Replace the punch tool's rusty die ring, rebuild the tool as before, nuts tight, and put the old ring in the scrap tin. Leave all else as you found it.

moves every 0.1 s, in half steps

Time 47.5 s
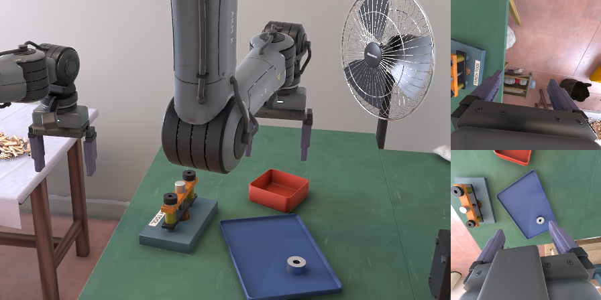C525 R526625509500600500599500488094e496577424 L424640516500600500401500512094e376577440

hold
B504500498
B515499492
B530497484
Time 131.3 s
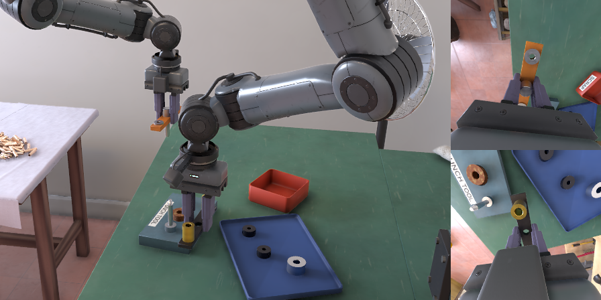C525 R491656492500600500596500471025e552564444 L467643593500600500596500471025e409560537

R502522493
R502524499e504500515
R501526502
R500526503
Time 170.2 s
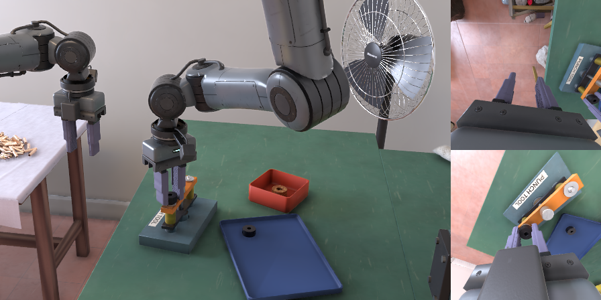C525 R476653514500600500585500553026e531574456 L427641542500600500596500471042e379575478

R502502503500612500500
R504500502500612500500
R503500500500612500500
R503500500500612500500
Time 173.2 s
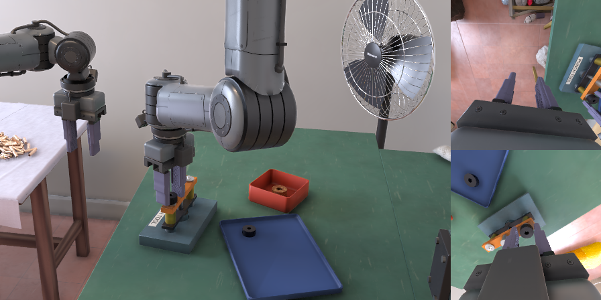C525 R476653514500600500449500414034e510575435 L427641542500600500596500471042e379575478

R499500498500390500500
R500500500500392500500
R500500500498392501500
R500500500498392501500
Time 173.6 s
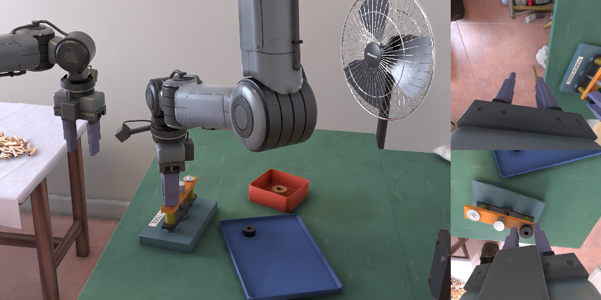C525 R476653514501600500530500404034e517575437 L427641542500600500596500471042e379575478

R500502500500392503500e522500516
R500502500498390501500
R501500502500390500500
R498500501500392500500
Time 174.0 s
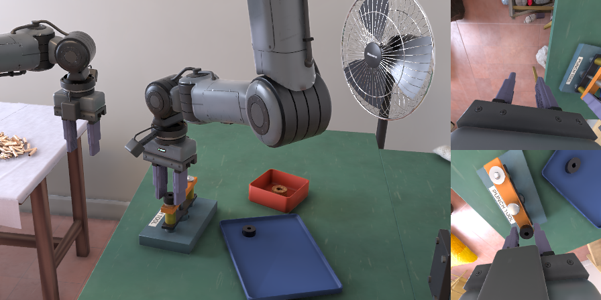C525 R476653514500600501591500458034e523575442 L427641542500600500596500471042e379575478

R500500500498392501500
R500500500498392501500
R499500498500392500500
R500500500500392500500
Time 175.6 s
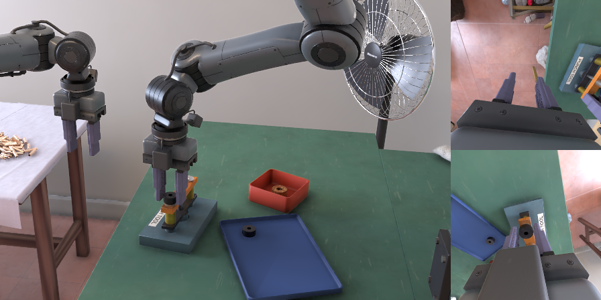C525 R476653514500600501403500522034e544560489 L427641542500600500596500471042e379575478

R500500500500390500500
R500500500500400500500
R500500500500438500500
R500500500498478501500
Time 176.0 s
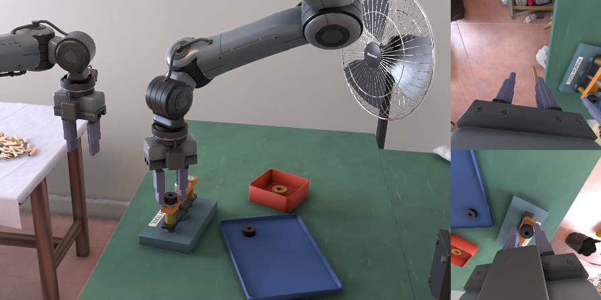C525 R476654514500600500407500464034e544555498 L427641542500600500596500471042e379575478

hold
R500500500500500500482
hold
hold
hold
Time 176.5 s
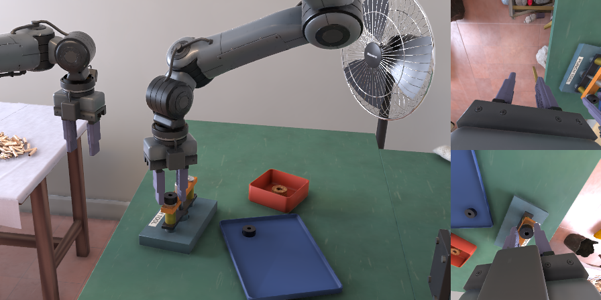C525 R476654514500600500407500463029e544554498 L427641542500600500596500471042e379575478

hold
R501500502
hold
hold
R501500502500548500500
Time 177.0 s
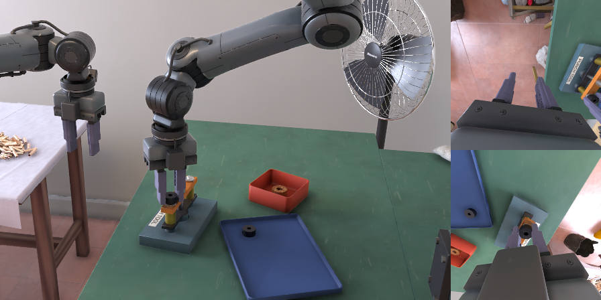C525 R476654514500600500405500468026e544554498 L427641542500600500596500471042e379575478

R501500502500594500500
R501500502500610500500
R501500502500610500500
R501500502500608500500
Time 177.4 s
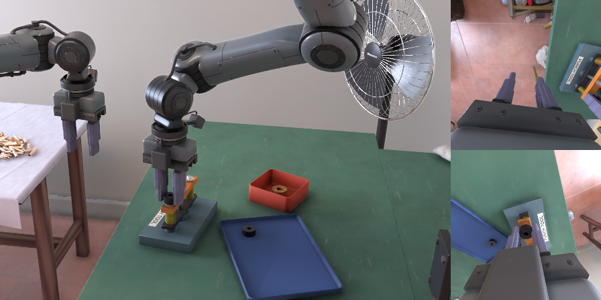C525 R476654514500600500412500548026e544561488 L427641542500600500596500471042e379575478

R501500502500610500500
R501500502500610500500
R500500503500610500500
R500500503500610500500
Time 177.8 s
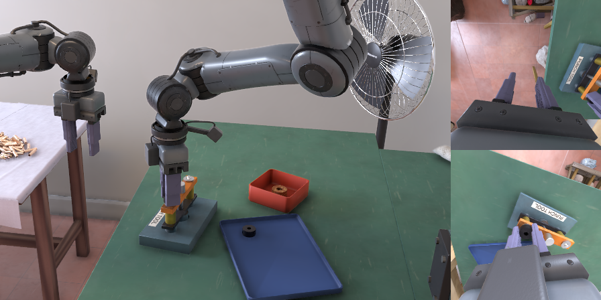C525 R476654514500600500477500597026e541567476 L427641542500600500596500471042e379575478

R500500503500610500500
R500500503500608500500
R500500503500608500500
R500500503500610500500
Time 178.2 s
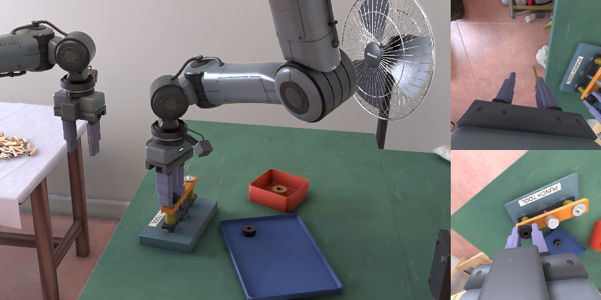C525 R476654514500600500557500582026e535572462 L427641542500600500596500471042e379575478

R500500503500610500500
R500500503501610502500
R500500503501608502500
R500500503500608500500e473502458
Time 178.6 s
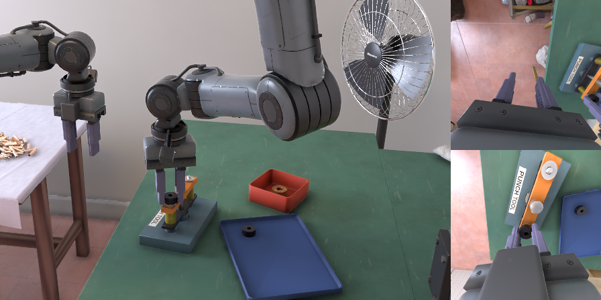C525 R476654514500600500599500512026e527574449 L427641542500600500596500471042e379575478

R500500503500608500500
R500500503501608502500
R501500502501608502500
R501500502500608500500
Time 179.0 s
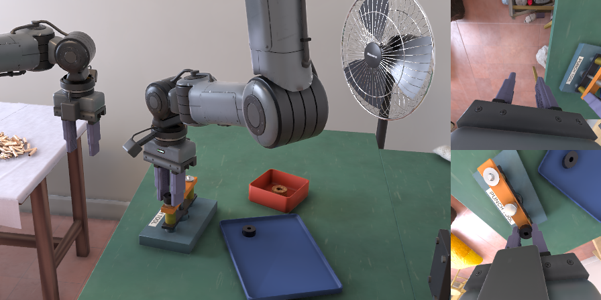C525 R476654514500600500576500435026e522574441 L427641542500600500596500471042e378575478

R501500502500608500500
R501500502500608500500
R501500502500610500500
R501500502500610500500e479500489
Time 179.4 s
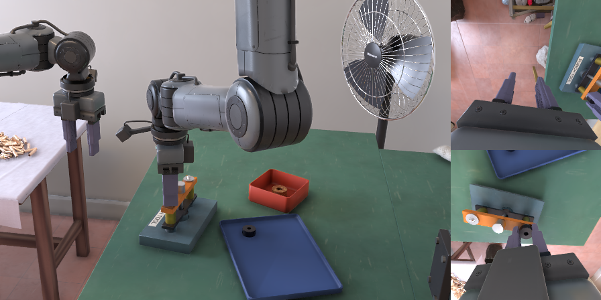C525 R476654514500600500502500400026e516574436 L427641542500600500596500471042e378575478

R501500502500608500500
R501500502500608500500
R501500502500610500500
R501500502500610500500
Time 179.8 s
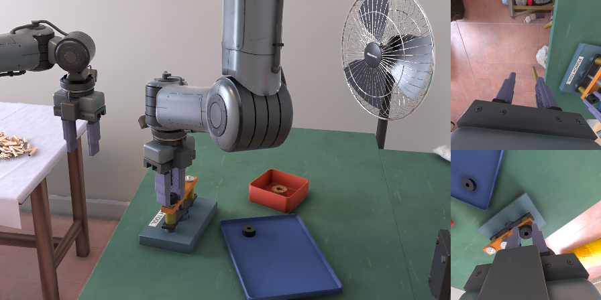C525 R476654514500600500427500432026e509575435 L427641542500600500596500471042e379575478

R501500502500608500500e460500500
R501500502500608500500e443498501
R501500502500602500510e416492506
R500500500500562500508
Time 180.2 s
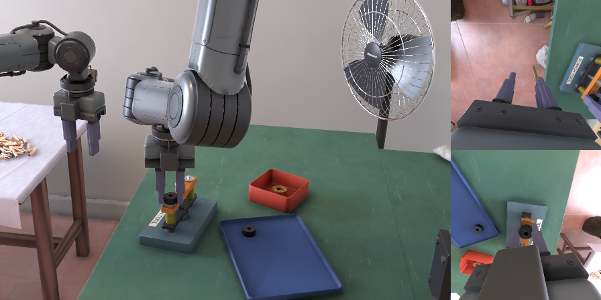C525 R476654514500600500400500502026e496574435 L427641542500600500596500471042e379575478

R500500500500520500500
hold
hold
hold
hold
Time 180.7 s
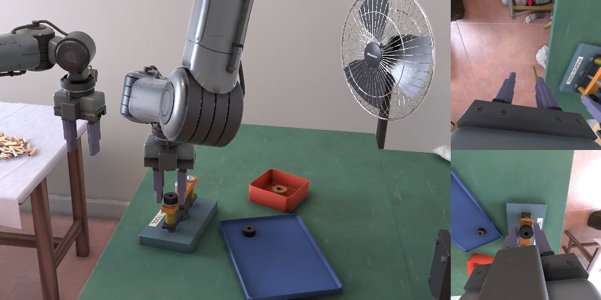C525 R476654514500600500400500505034e493573435 L427641542500600500596500471042e378575478

hold
R498500501500454500500
R498500501500408500500
R503500500500392500500
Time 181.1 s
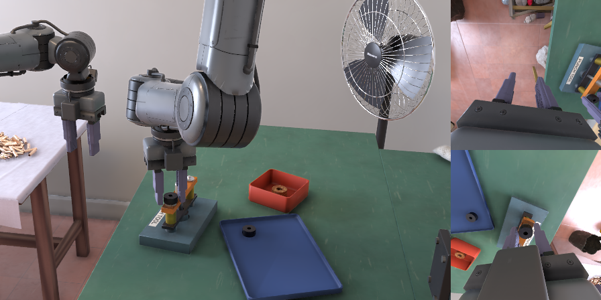C525 R476654514500600500408500461034e499574436 L427641542500600500596500471042e378575478

R502500499500390500500
R500500500501390502500
R500500500501390502500
R500500500500392500500
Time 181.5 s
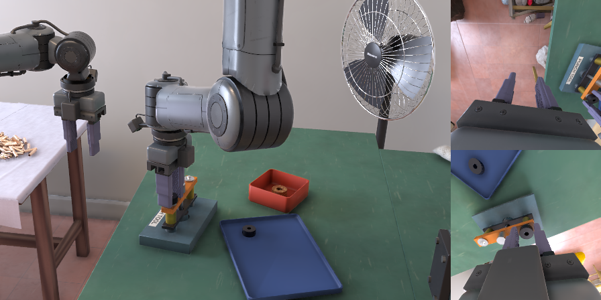C525 R476654514500600500468500405034e509574435 L427641542500600500596500471042e378575478

R500500500500392500500
R500500500498392501500
R500500500498390501500e530500510
R498500501501390502500
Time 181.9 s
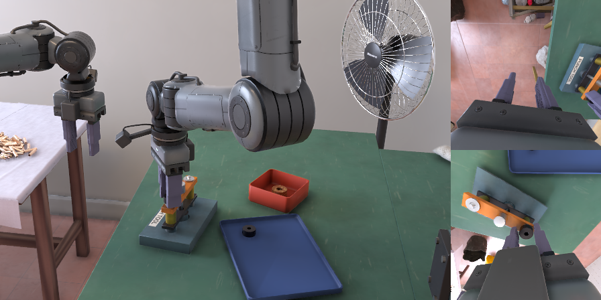C525 R476654514500600500549500413034e517574437 L427641542500600500596500471042e379575478

R501498502501392502500
R499500498498392501500
R498500501500392500500
R498500501500392500500
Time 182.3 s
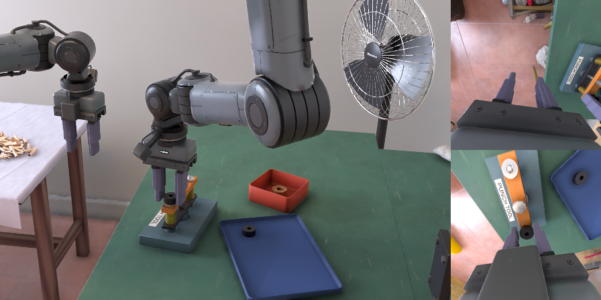C525 R476654514500600501598500478034e522574441 L427641542500600500596500471042e379575478

R502500499500390500500
R500500500498392501500
R500500500499392498500e523498547
R498500501500392500500
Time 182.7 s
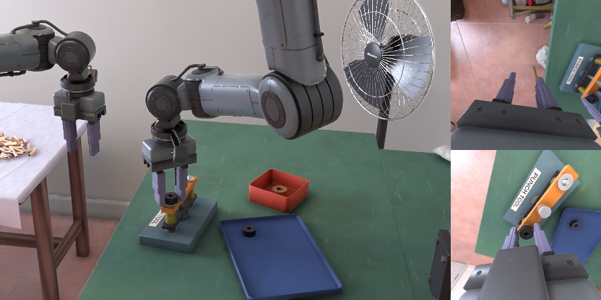C525 R476654514500600501582499558034e528574449 L427641542500600500596500471042e379575478

R501500502500390500500
R500500500498392501500
R500500500497392500500
R500500500500392500500
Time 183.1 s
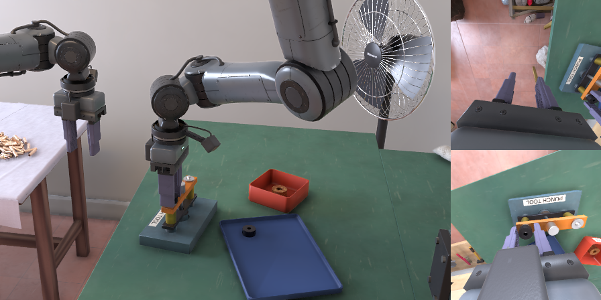C525 R476654514500600500512500599034e535572462 L427641542500600500596500471042e379575478

R500500500500392500500
R502500499500392500500
R497500500500392500500
R500500500500392500500
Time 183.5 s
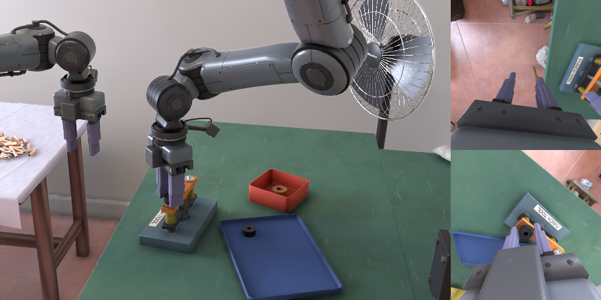C525 R476654514500600501434500575034e541567476 L427641542500600500596500471042e379575478

R500500500500390500500
R500500500500390500500
R500500500499398498500
R500500500499438498500
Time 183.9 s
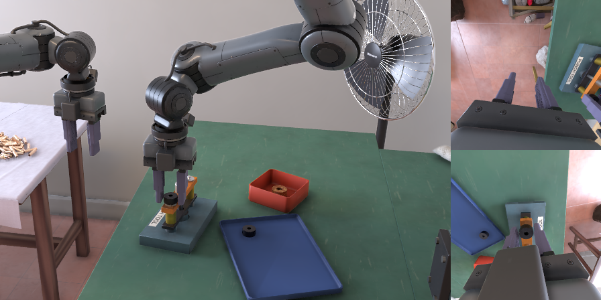C525 R476654514501600501400501508034e544560489 L427641542500600500596500471042e379575478

R498500501498480501500
hold
R501500502500500500482
hold
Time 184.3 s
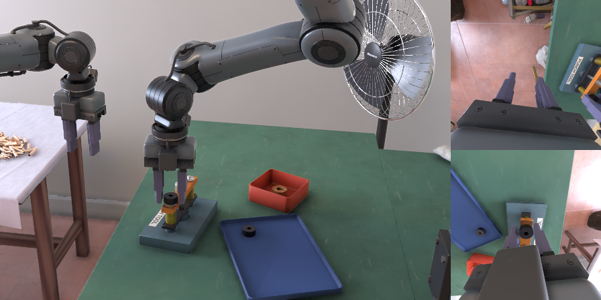C525 R476654514500600500400500504034e544560490 L427641542500600500596500471042e379575478

R500500500
hold
hold
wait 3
R500500500500548500500
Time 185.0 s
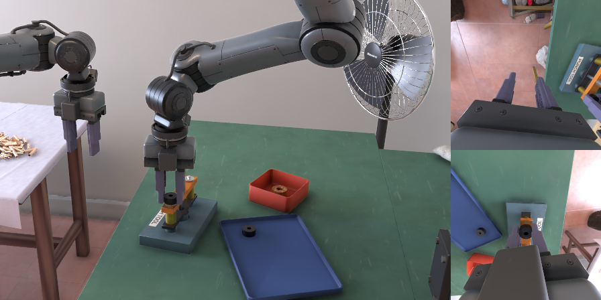C525 R476654514500600500400500504026e544560490 L427641542500600500596500471042e379575478

R500500500500594500500
R500500500500608500500
R498500501500608500500
R497500500500610500500
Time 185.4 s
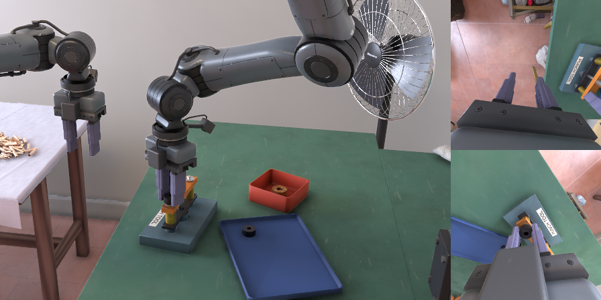C525 R476654514500600500431500572026e542565479 L427641542500600500596500471042e379575478

R498500501500610500500
R498500501500610500500
R497500502500610500500
R497500502500610500500
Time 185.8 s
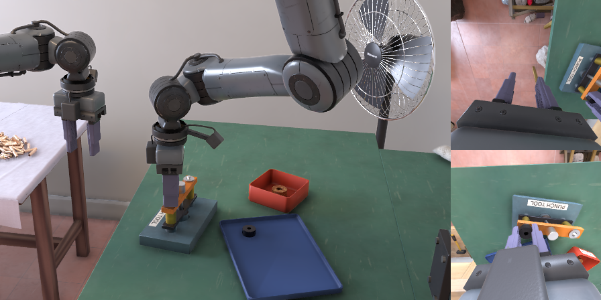C525 R476654514500600500508500600026e537571466 L427641542500600500596500471042e379575478

R497500502500610500500
R497500502500610500500
R497500502500610500500
R498500504500610500500
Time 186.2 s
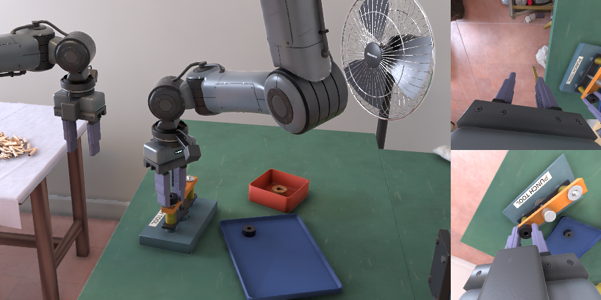C525 R476654514500600500579500561026e529574452 L427641542500600500596500471042e379575478

R498500504500610500500
R498500504501608502500
R498500504501608502500
R500500503500610500500
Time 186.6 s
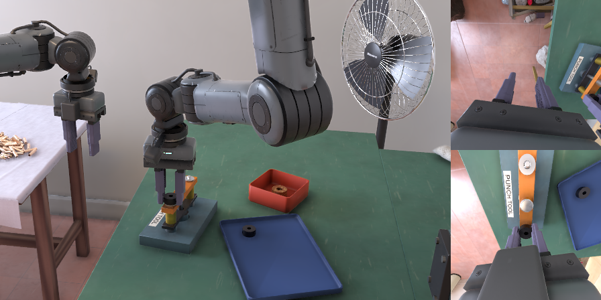C525 R476654514500600500598500481026e523575442 L427641542500600500596500471042e379575478

R501500504500608500500
R501500504500608500500
R501500504500610500500
R501500504500610500500
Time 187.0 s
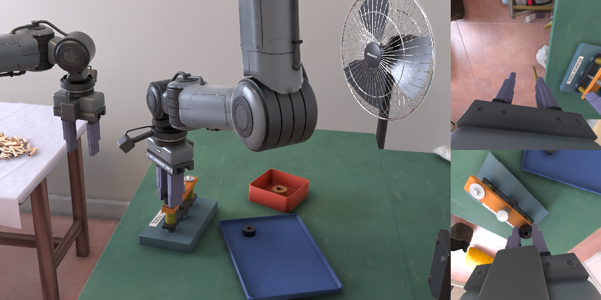C525 R476654514500600500552500415026e517575437 L427641542500600500596500471042e379575478

R502500503500608500500e481500492
R501500502500608500500
R501500502500610500500
R501500502500608500500
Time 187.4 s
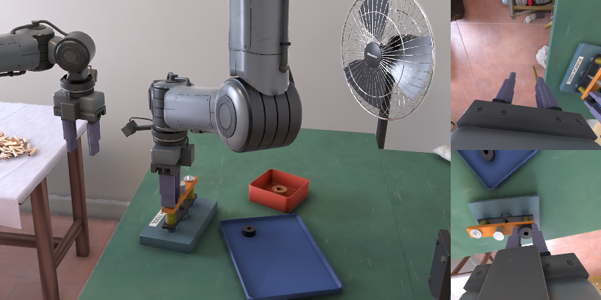C525 R476654514500600500471500404026e511575435 L427641542500600500596500471042e379575478

R501500502500608500500
R501500502500608500500
R500500500500608500500
R500500500500610500500e445496504
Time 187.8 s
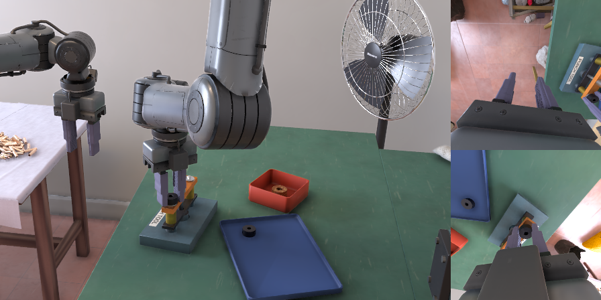C525 R476654514500600500410500457026e501574435 L427641542500600500596500471042e379575478

R500500500500608500500
R500500500500608500500
R499500498500602500510e432486506
R499500498500562500508
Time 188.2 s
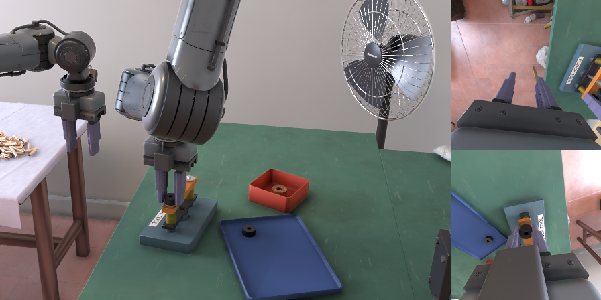C525 R476654514500600500407500537026e486572436 L427641542500600500596500471042e379575478

R499500498498522501500
hold
R499500498500500500500
hold
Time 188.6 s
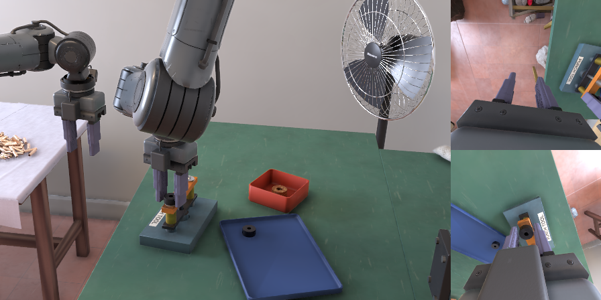C525 R476654514500600500411500546034e484572436 L427641542500600500596500471042e379575478

hold
hold
R498500501500452500500e522506499
R498500501500406500500
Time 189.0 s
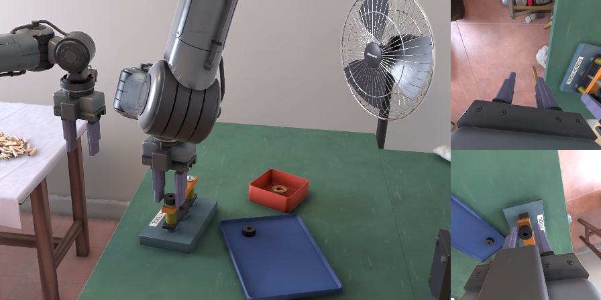C525 R475654514500600500403500522034e486572436 L427641542500600500596500471042e379575478

R503500500500392500500
R503500500500390500500e572510493
R500500500501390502500
R500500500501390502500
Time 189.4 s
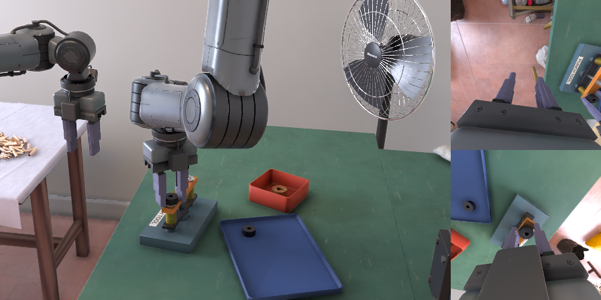C525 R476654514500600500418500442034e501574435 L427641542500600500596500471042e379575478

R497498500498392501500
R500498500500392500500
R500500503501392502500
R500500500498392501500
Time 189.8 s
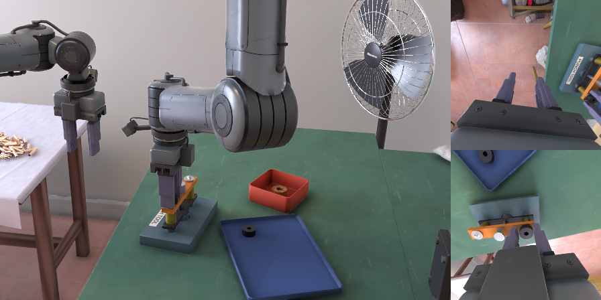C525 R476654514500600500488500401034e511575435 L427641542500600500596500471042e379575478

R500500500500392500500e536500508
R500500500500392500500
R500500500498392501500
R498500501500392503500
